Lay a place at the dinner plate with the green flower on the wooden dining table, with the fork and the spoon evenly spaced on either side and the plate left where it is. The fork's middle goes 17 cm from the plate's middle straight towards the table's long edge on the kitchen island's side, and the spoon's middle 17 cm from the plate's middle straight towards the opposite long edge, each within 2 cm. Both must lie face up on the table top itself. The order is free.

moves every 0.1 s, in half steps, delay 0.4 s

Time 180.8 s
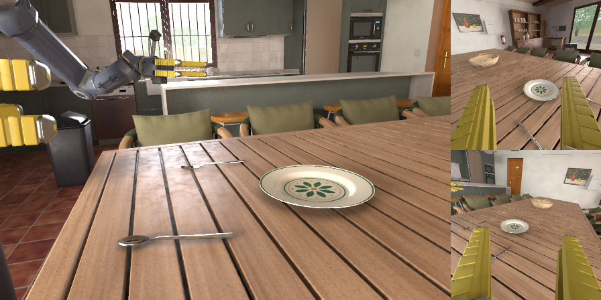C516 R466504307575507565566498425110e336513259 L482501466589507455455495411110e366511549

hold
R500502506506502500500 L500502500500500502500
R501506516514502501500 L500502498500500504500
R503518538526510498500 L500504498501498508500
R505528558538522493494 L500508496501498514500
R504536570537536489500 L500512496502498520500
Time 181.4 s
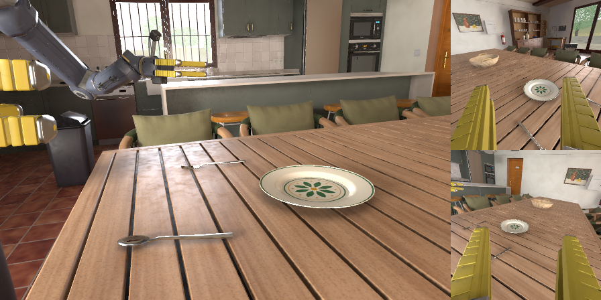C516 R466504307575507565566498424110e336513259 L482501466589507455455495411110e366511549

R503536566527544488497 L500518494502496526500
R502530550515542493500e472556595 L499520492502494528500
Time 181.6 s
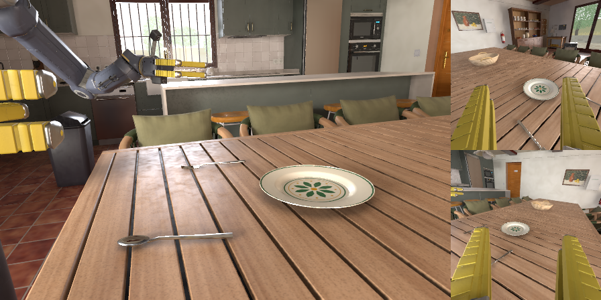C516 R466505309576503565565503424110e336515261 L482501466589509455455494411110e366510550

R501518532506530496496e483522542 L499522492502494530497
R500508520502518498500e491516533 L499526492503492532500
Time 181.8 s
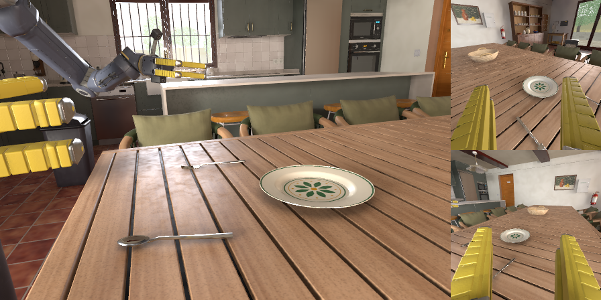C516 R467509316582491557557513419104e334524271 L482502466589514456456492410110e368509551

R499510518500514500494e491532567 L499528492503492532491
R500514520498516504500e490552621 L497528490503490532500
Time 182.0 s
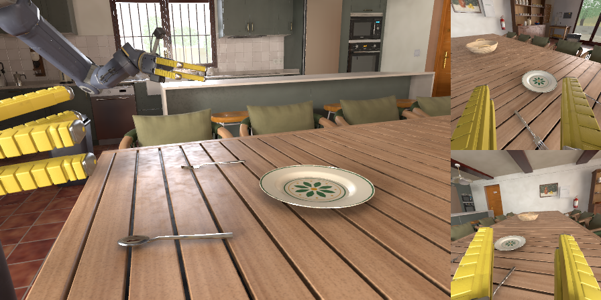C516 R467512323590484541544518412102e330534285 L482504465588523457459489410110e371506552

R502518520497520506500e493558661 L497528490502490530500
R504520524493522511492e503550684 L497532488502488530489
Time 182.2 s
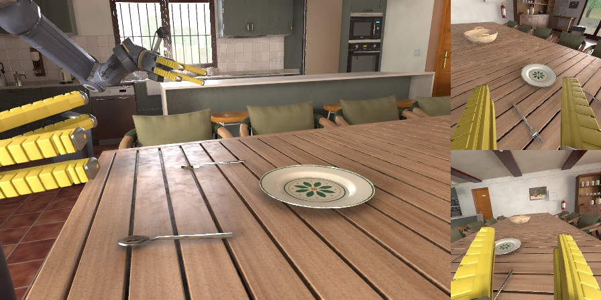C516 R467514325593482533536519408098e328537291 L482506464586532460463485408110e375504552

R502522528491524515500e513538700 L499536490502486530500
R502520522493518515500e513520657 L501528492502488522500
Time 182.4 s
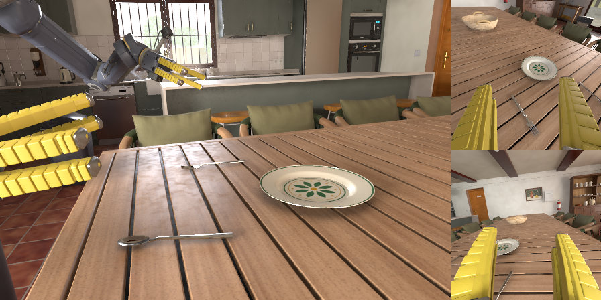C516 R467515328594482528531519407093e327540297 L482509463583542463467482407101e379503551

R501512512497510508500e505506564 L500514496
Re497500492
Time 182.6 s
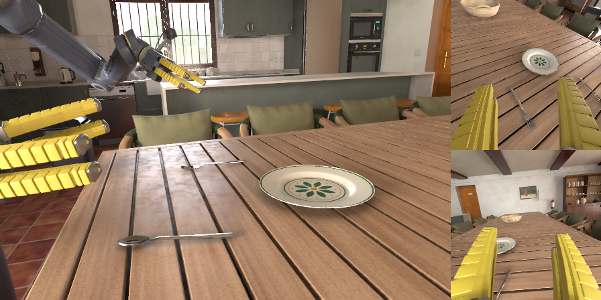C516 R467517330597485521523518405091e326546313 L482512462579551466473479406099e384503550

R500506506498504502489 L500506498502498506486
R500516522493510513500 L500526494503492516500
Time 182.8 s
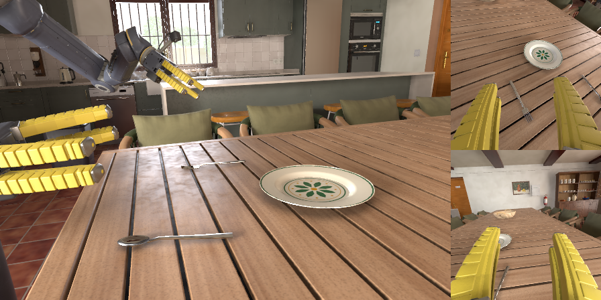C516 R467519333599491513514516402085e328550333 L482516461575559471480478405091e388505547

R503524532491514517479 L499542490506486524479
R502516522495510512500 L499552488508484525500
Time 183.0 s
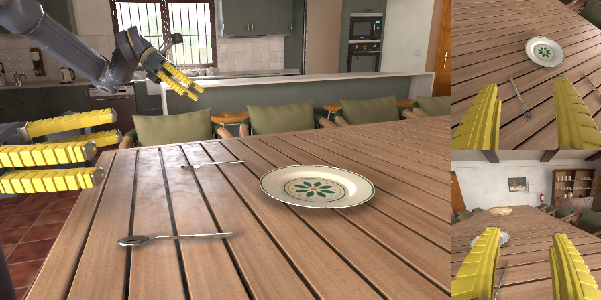C516 R468520333599493510511516402085e328551342 L482517461575560472482477404091e390505546

L499544488508486521500
L500524494505492512500
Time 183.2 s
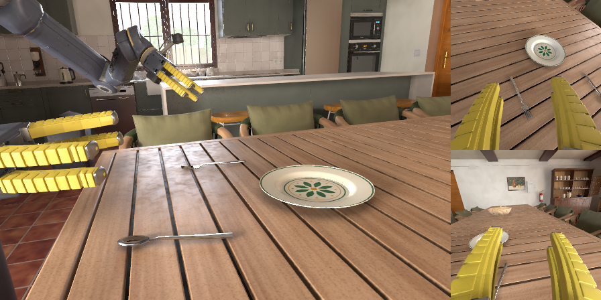C516 R468521334599495509509515402075e328551342 L482518461573563473484478404079e391505545

R500500500500500500500
L500500500
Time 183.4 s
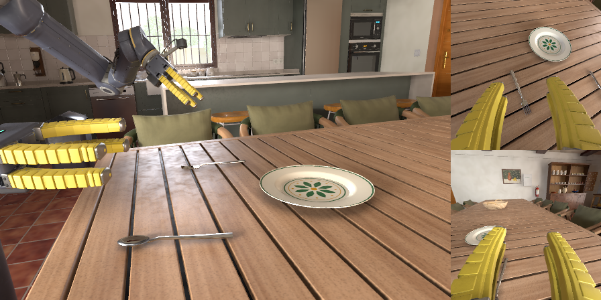C516 R468523338600501504503512401063e330551355 L482523460569570479491479403066e395507542

hold
L500500500
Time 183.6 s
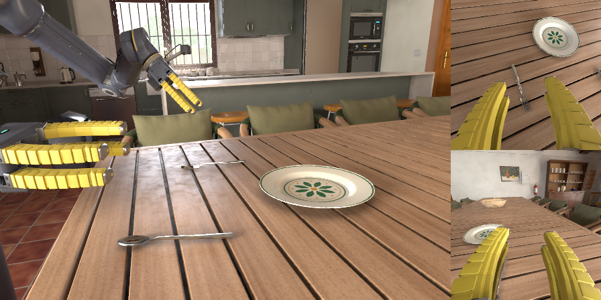C516 R468524338600502503503512401059e330550359 L482527458564575483497481402064e398509538

R500500500500500500493 L500500500500500500488
R502502498506496498500e499502490 L500506500502498502500
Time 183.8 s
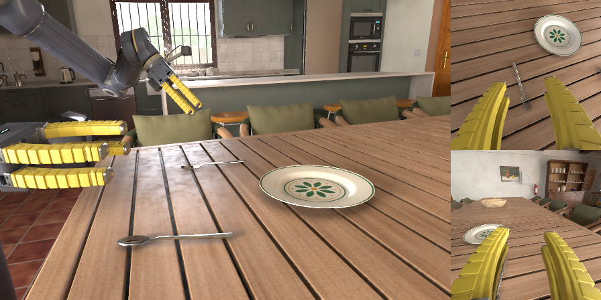C516 R468523338600502503503512401059e330550359 L481528459564575484497481402064e399509538

R504506498511488493500e497504464 L500514498504496504500
R508508495521480486500e491504420 L500526496509492507500
R509512493529472484500e490502374 L499540492511486511500e519526460
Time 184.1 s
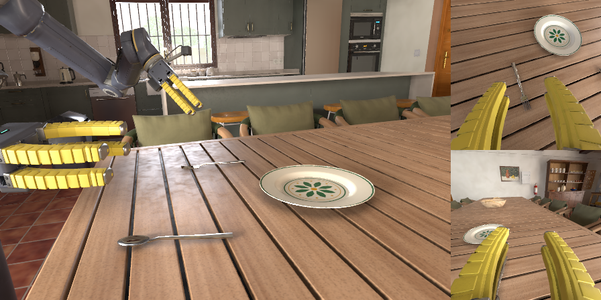C516 R468524338600502503503512401059e330550359 L481528458564575484497481402064e399509537

R511512491529472484500e492496360 L501550490513482513500e524532450
R511510493525476486500e498488358 L501558490515480515500e526532446
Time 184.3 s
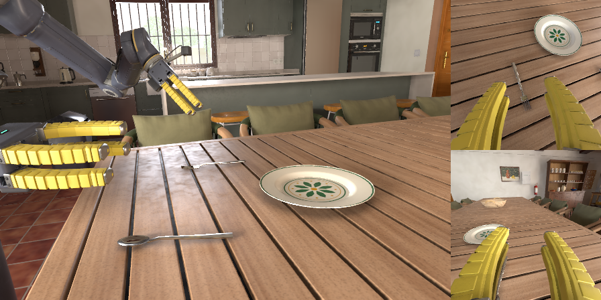C516 R468524338600502504504513401059e330551358 L481528458564575485498482402064e400509537

R510510497523480490500e504486383 L499552492513482515500e524528448
R510510497522482494500e513492439 L499544492513484513500
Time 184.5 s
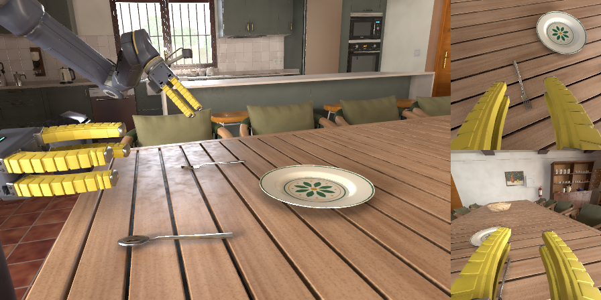C516 R469524337599497510511520403053e330551351 L481531458562577488501484401060e401510535

R512508501524482494500e524506502 L500534496511488509500
R517508507527478492500e533512533 L500524498506492505500
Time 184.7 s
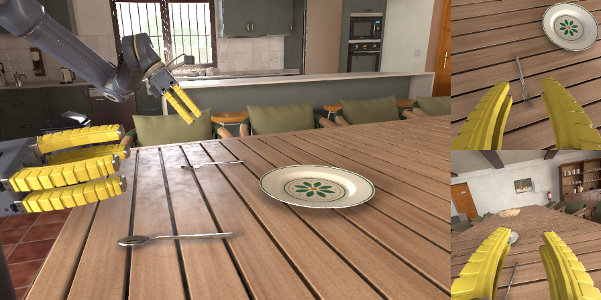C516 R470526336597489520522529407053e329551337 L481536457559580495508489401054e403514530

R517510511532478493500 L500512498502496504500
R519510512532482497500
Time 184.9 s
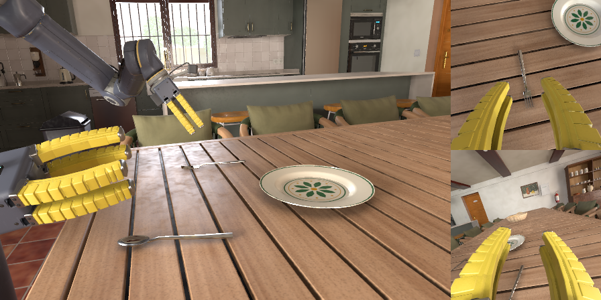C516 R471527336595484526530536412053e329549324 L482542456555584503515494401054e406517525

R522514524531492509500
R525520540528500524500e507496465
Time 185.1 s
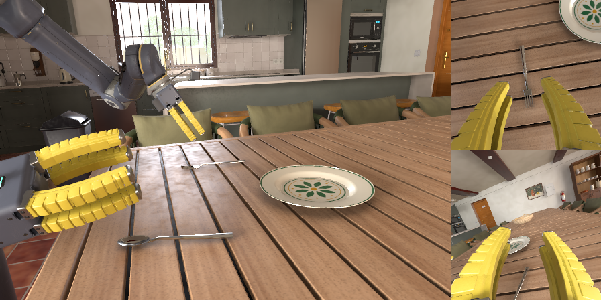C516 R472528336593480530536542417053e332550323 L482545456551585509519499402054e407519521

R521522540519506531500
R514516529508508525500
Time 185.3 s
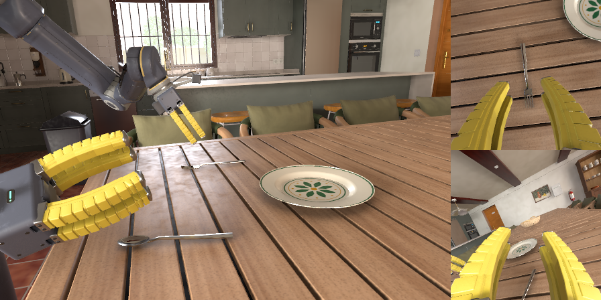C516 R474529337590473535544550425053e336551327 L481547455550586511521500402054e407519519

R506510522500508522500
R502508520494508521500e555434315
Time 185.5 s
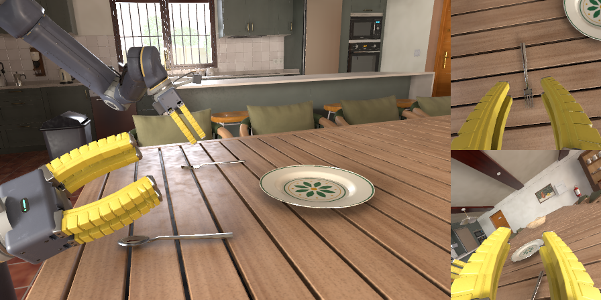C516 R476530339589471535545559433053e338552328 L482547455550586511521500402054e408519519

R499514514490508521500
R497518516486506525500
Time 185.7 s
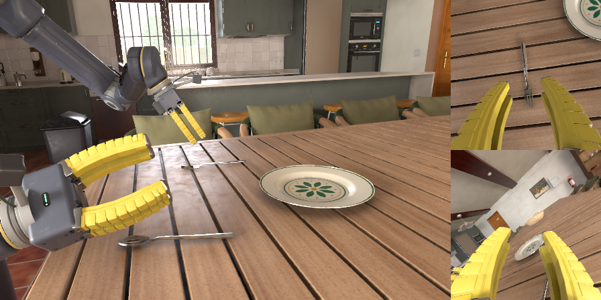C516 R479533344592479532537569438053e338550321 L482547455550586511521500402054e408519519

R499518516482506528500
R497518514476506530500
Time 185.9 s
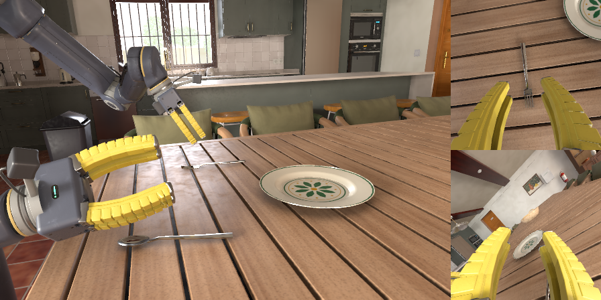C516 R480533347595485529530572437053e341547307 L481547456550586511521500402054e408519519

R496518518471504533500
R491518517467500537500
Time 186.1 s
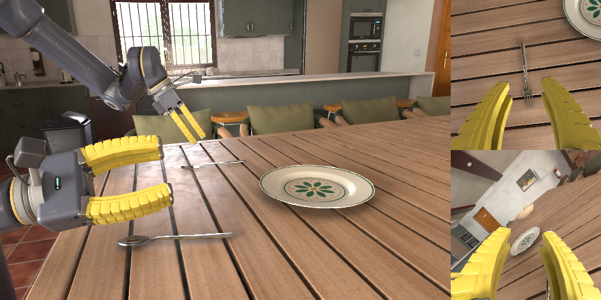C516 R480535348596493526523571434053e348540291 L482547455550586511521500402054e408519519

R489518517463496539500
R485518517459494542500
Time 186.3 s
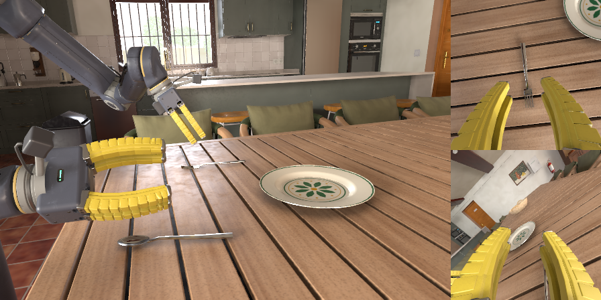C516 R480537350597504524515569429053e356534281 L482547455550586511521500402054e408519519

R481518518457490544500
R477518518456486546500
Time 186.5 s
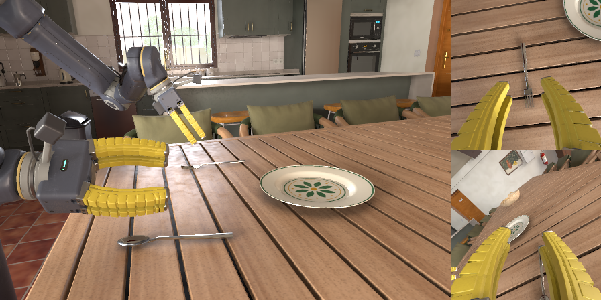C516 R479538352596517521506563422053e364529276 L481547455550586511521500402054e408519519

R473518516456482548500
R473514514460480545500
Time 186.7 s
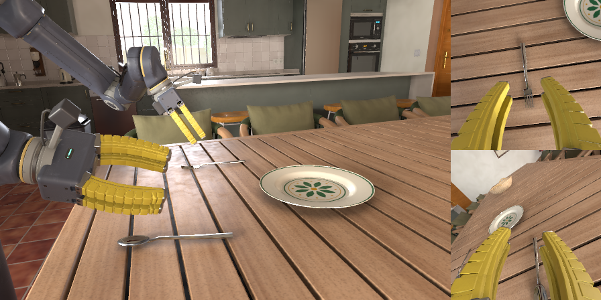C516 R478540353593532519499552415053e373525272 L482547455550586511521500402054e408519519

R477510512467482539500
R483506509476486530500e567466512
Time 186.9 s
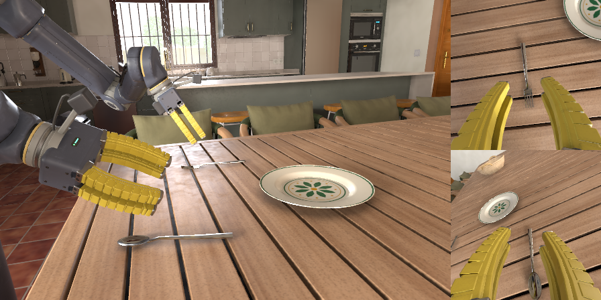C516 R476542355586549515495538408053e382521272 L482547455550586511521500402054e408519519

R489506507484490523500e541484515
R492504505491494517500e518504519
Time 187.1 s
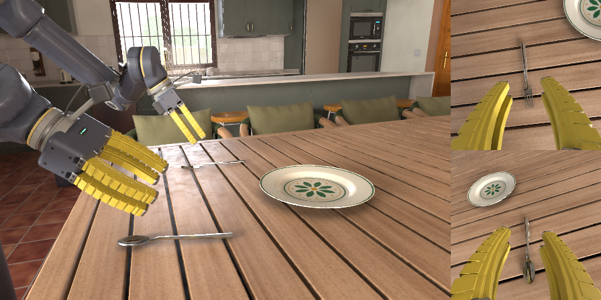C516 R473545357576564511496522402053e392518272 L482547455550586511521500402054e408519519

R494502504495496512500e503514518
R498500502497498506500e501510512
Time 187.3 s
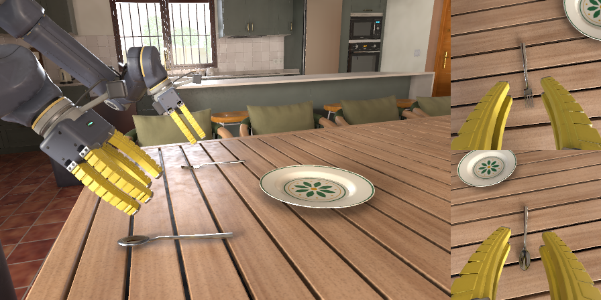C516 R470546358565575507500509400053e401514274 L482547455550586511521500402054e408519519

hold
hold
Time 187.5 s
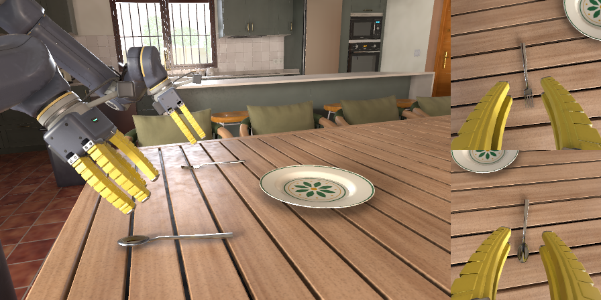C516 R468547358559581504504503400053e406511275 L482547455550586511521500402054e408519519

R500500500
hold
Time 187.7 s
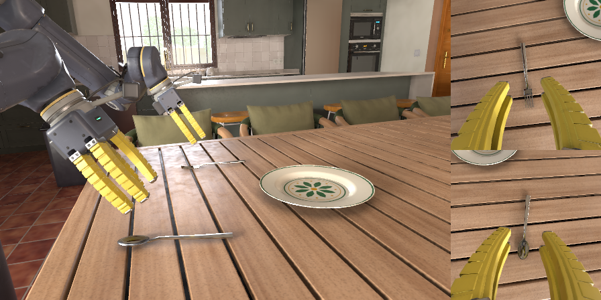C516 R468547359555584504506501400053e406513277 L482547455550586511521500402054e408519519

R500502500500500500494 L500504500500500500494
R502514500 L500514500
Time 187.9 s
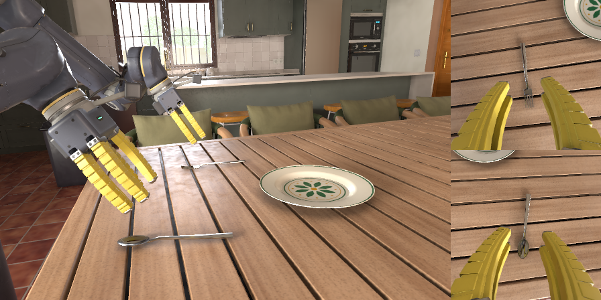C516 R468547359554584503506500400053e406513278 L482547455550586511521500402054e408519519

R502530500500500500489 L500530500500498500488
R502552500500502500500 L500552500
R502564500 L500564500
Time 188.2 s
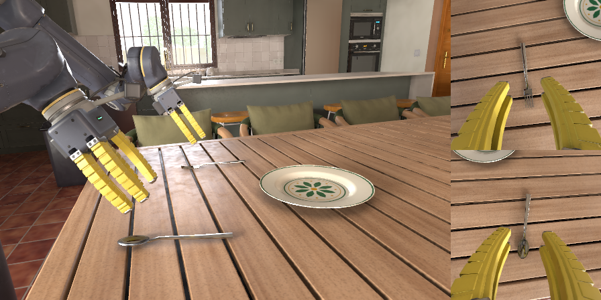C516 R468547359554584503506500400053e406513278 L482547455550586511521500402054e408519519

R500566500500502500500 L500564502
R500558500e477522508 L500556500
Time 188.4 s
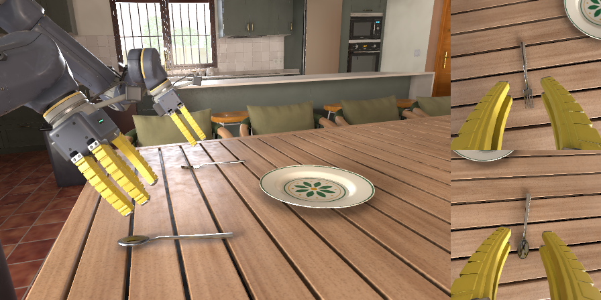C516 R468549359554584503506500400053e406514278 L482549455550586511521500402053e407520519

R500546502 L500546500
R500536500 L500536500
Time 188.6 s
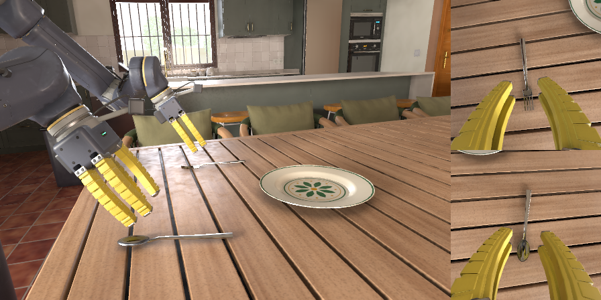C516 R468555359554584503505500400044e403517279 L482555455550586511522500402043e406521519

R498524500 L498524500
R500514500 L500514500
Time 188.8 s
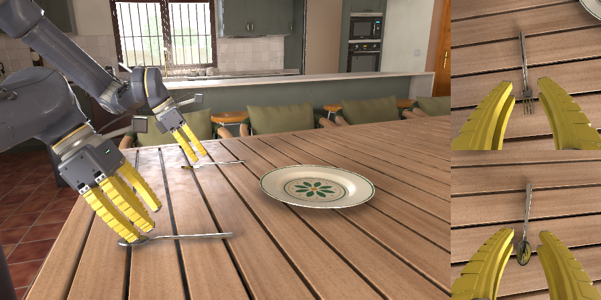C516 R468562359553584502505500400043e400520280 L482562456550586512522500402043e404522519

R500514500500500500490 L500512500500500500478
R500514500500500500490
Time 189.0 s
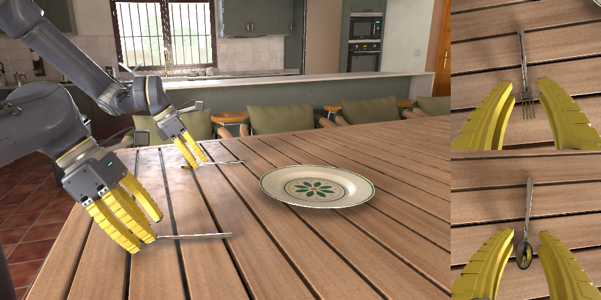C516 R468566359554584502505500400043e398522281 L482566456550586512522500402043e403523518

R500514500500500500490
hold
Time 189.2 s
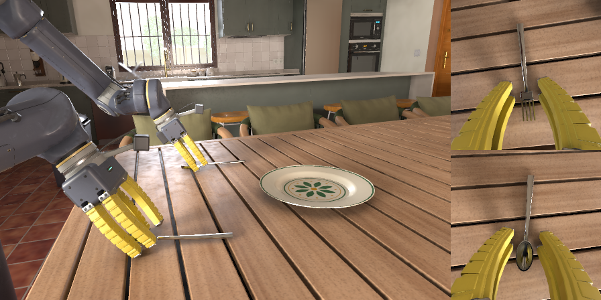C516 R468567359554584503505500400043e397523281 L482567456550586511522500402043e402524518

R500514500500500500490
R500514500500500500490
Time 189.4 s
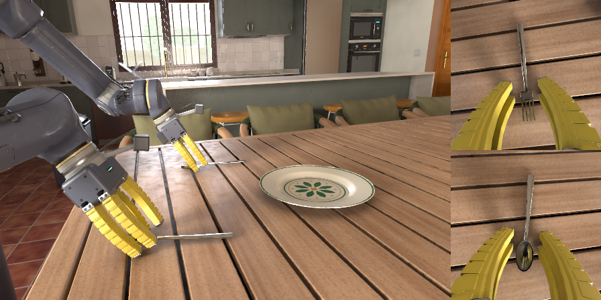C516 R468567359554584503505500400043e397523281 L482567456550586511522500402043e402524518

R500514500500502500490
R500514500500502502490
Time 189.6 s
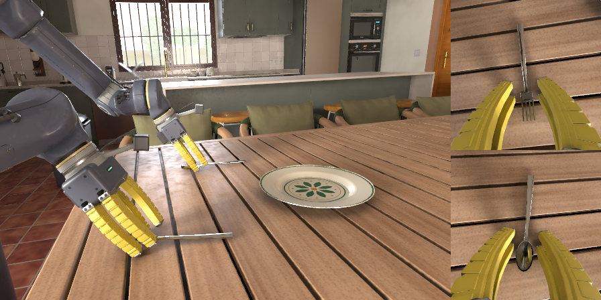C516 R468567359554584503505500400037e397523281 L482567456550586511522500402038e402524518

R500514500500500502500 L500512500500500500492
R500514500500500500490
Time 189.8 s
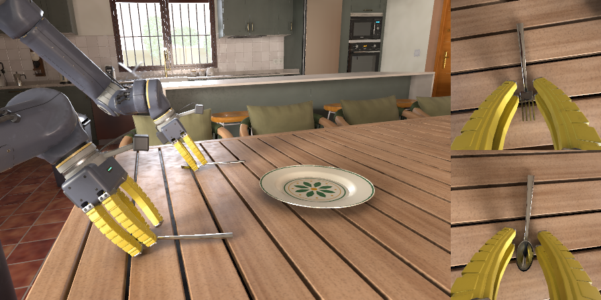C516 R468567359554584503505500400037e396523281 L482567456550586511522500402027e402524519

R498514498500500500490
hold
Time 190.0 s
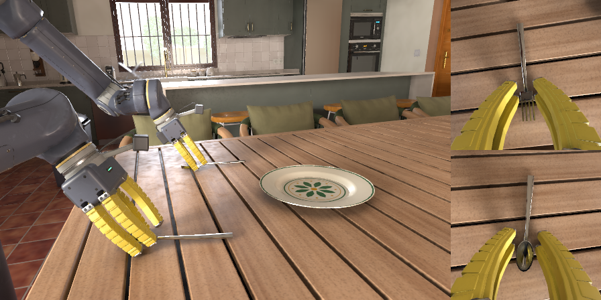C516 R468567359554584502504500400036e396523281 L482568456550586511522500402027e402524519

hold
R500504498500500500492 L500502500
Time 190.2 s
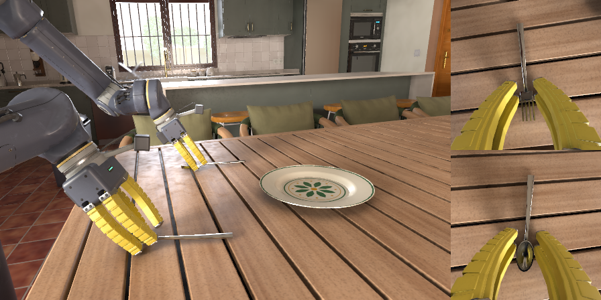C516 R468567359554584502504500400029e397523282 L482568456550586511522500402027e402524519

R500490498 L500488500
R508466499 L508464497
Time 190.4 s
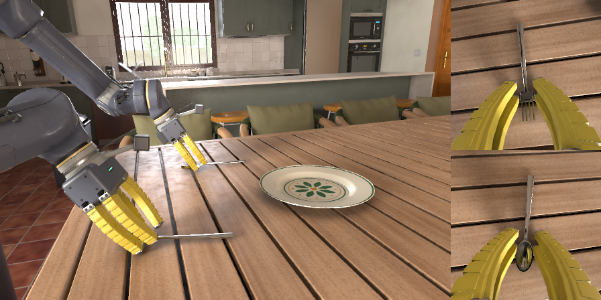C516 R468567359554584502504500400027e397523282 L482568456550586511522500402026e402524519

R520436500e542470495 L522434496
R532434499e542474503 L531434491
